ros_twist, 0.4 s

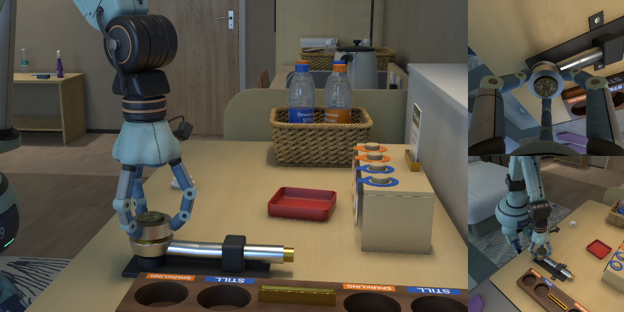R 464 -149 873, 1 0 -100, 76 -65 1, 51, tips 0 -33 146, 28 17 146, -28 18 146. Base. Camera 857 -861 1179, -34 91 -25, 94 35 -1

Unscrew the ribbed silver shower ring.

twist: {linear: {x: -0.001, y: 0.001, z: 0.004}, angular: {x: -0.01, y: 0.02, z: 2.23}}
gripper: {position: 0.036}
thumb: {thumb_x: 0.000, thumb_y: -0.001, thumb_z: 0.003}
index: {index_x: 0.000, index_y: 0.000, index_z: 0.000}
middle: {middle_x: -0.003, middle_y: -0.003, middle_z: 0.003}
cmd_vel: {linear: {x: 0.000, y: 0.000}, angular: {z: 0.000}}
